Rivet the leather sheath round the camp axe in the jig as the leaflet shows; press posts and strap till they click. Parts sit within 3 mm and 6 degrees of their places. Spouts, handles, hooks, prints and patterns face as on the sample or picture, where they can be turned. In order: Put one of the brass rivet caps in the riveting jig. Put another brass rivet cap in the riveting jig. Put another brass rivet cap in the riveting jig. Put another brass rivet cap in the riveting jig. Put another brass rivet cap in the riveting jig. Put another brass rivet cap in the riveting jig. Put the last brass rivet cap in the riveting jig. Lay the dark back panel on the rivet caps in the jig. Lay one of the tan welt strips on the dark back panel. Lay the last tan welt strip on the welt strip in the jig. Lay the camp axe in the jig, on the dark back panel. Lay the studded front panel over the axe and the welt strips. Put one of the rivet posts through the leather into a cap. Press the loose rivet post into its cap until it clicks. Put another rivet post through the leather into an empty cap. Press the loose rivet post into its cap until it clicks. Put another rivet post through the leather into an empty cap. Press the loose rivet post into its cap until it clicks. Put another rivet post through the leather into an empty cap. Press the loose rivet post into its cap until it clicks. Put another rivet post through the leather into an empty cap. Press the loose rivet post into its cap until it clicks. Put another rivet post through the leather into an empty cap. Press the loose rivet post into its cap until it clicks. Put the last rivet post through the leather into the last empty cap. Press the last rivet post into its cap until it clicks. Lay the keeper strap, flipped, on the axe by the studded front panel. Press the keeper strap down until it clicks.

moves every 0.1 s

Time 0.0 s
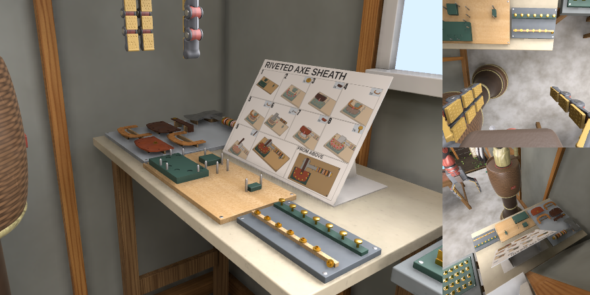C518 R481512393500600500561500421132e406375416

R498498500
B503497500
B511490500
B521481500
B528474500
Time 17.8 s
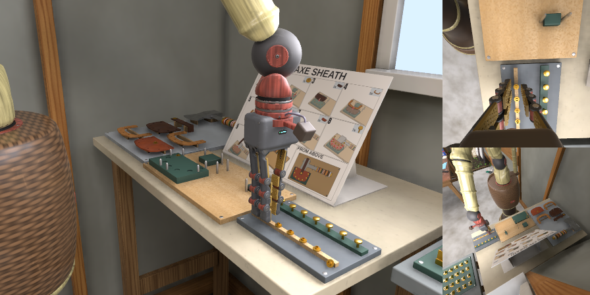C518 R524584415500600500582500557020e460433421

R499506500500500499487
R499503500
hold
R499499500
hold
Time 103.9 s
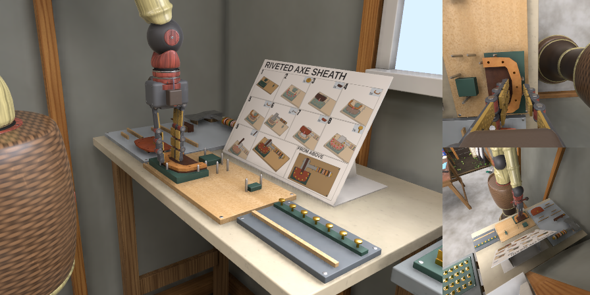C518 R470580480500600500417500444030e429417456

R504479518500500500506
R508484532
R511490544
R512496551
R512497553
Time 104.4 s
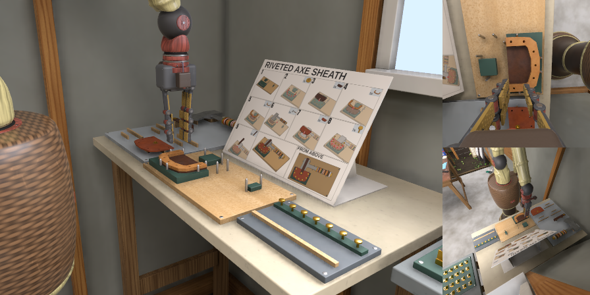C518 R474572496500600500417499444030e428417464

R512498552
R512498552
R513499552
R513499552
R513499552
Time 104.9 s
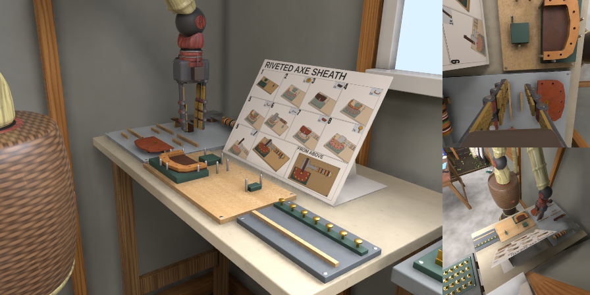C518 R481572528499600499417499444036e432425479

R513499552
R513498551
R513498552
R512498552501499499500
R512499552
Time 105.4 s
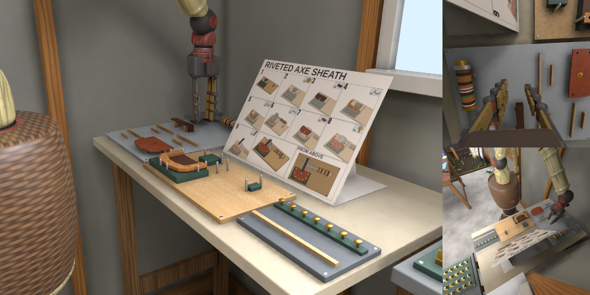C518 R488572557500600499417499444036e436438494

R513499552
R513499552
R513499552
R512499550
R511502544
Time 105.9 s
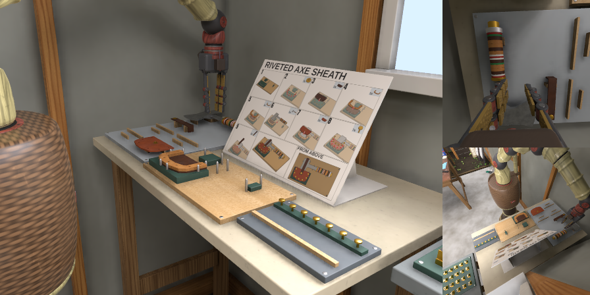C518 R496572585500600499417499444036e440457509

R509505536
R506507523
R503507511
R501504503
hold
